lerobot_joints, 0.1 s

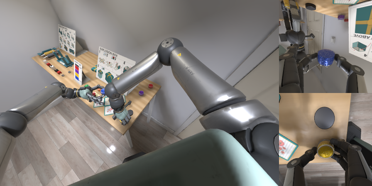R joints 97 6 -119 105 -61 -1 -29, 423 4 27, 0 1 -100, -81 -59 -1, 42, tips 0 -30 144, 23 21 146, 0 30 147, -23 20 145. L joints 70 29 -90 47 -57 84 -76, 589 82 166, -26 -96 0, 96 -26 0, 40, tips 0 31 144, 23 -78 145, 0 -27 146, -23 -79 145. Torso joints 784. Base. Camera 129 -23 655, 60 -20 -78, -32 -95 0
{"right_j1.pos": 96.7, "right_j2.pos": 6.3, "right_j3.pos": -118.7, "right_j4.pos": 105.1, "right_j5.pos": -61.0, "right_j6.pos": -1.0, "right_j7.pos": -29.4, "right_grip.pos": 34, "right_thumb_x.pos": 0.0, "right_thumb_y.pos": -30.2, "right_thumb_z.pos": 144.3, "right_index_x.pos": 23.0, "right_index_y.pos": 21.2, "right_index_z.pos": 145.6, "right_middle_x.pos": 0.0, "right_middle_y.pos": 30.0, "right_middle_z.pos": 146.6, "right_ring_x.pos": -23.0, "right_ring_y.pos": 19.8, "right_ring_z.pos": 145.3, "left_j1.pos": 70.0, "left_j2.pos": 28.7, "left_j3.pos": -90.1, "left_j4.pos": 46.6, "left_j5.pos": -56.6, "left_j6.pos": 83.7, "left_j7.pos": -76.3, "left_grip.pos": 32, "left_thumb_x.pos": 0.0, "left_thumb_y.pos": 30.9, "left_thumb_z.pos": 144.3, "left_index_x.pos": 23.0, "left_index_y.pos": -77.8, "left_index_z.pos": 145.4, "left_middle_x.pos": 0.0, "left_middle_y.pos": -26.6, "left_middle_z.pos": 146.1, "left_ring_x.pos": -23.0, "left_ring_y.pos": -78.8, "left_ring_z.pos": 145.0, "t1.pos": 783.7, "forward.pos": 0.0, "left.pos": 0.0, "turn_left.pos": 0.0}

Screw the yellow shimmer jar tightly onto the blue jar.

{"right_j1.pos": 100.9, "right_j2.pos": 6.9, "right_j3.pos": -116.3, "right_j4.pos": 107.1, "right_j5.pos": -62.8, "right_j6.pos": 2.8, "right_j7.pos": -33.0, "right_grip.pos": 22, "right_thumb_x.pos": 0.0, "right_thumb_y.pos": -16.3, "right_thumb_z.pos": 140.4, "right_index_x.pos": 23.0, "right_index_y.pos": 17.0, "right_index_z.pos": 144.6, "right_middle_x.pos": 0.0, "right_middle_y.pos": 15.2, "right_middle_z.pos": 143.4, "right_ring_x.pos": -23.0, "right_ring_y.pos": 17.3, "right_ring_z.pos": 144.7, "left_j1.pos": 69.9, "left_j2.pos": 28.9, "left_j3.pos": -90.0, "left_j4.pos": 46.7, "left_j5.pos": -56.7, "left_j6.pos": 83.5, "left_j7.pos": -76.4, "left_grip.pos": 20, "left_thumb_x.pos": 0.0, "left_thumb_y.pos": -2.5, "left_thumb_z.pos": 130.6, "left_index_x.pos": 23.0, "left_index_y.pos": -77.7, "left_index_z.pos": 145.4, "left_middle_x.pos": 0.0, "left_middle_y.pos": 23.5, "left_middle_z.pos": 117.2, "left_ring_x.pos": -23.0, "left_ring_y.pos": -78.7, "left_ring_z.pos": 145.0, "t1.pos": 783.9, "forward.pos": 0.0, "left.pos": 0.0, "turn_left.pos": 0.0}
